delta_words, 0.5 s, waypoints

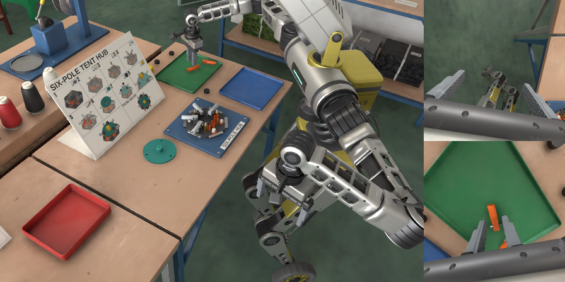R -55 941 1433, 0 100 -1, -55 0 84, 30. L 197 757 525, 0 100 0, -73 0 68, 110. Base. Camera 997, 3 71 70, 100 -4 0

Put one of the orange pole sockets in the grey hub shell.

R right 1 down 36 near 1 tipaway 0 L right 0 B500500500
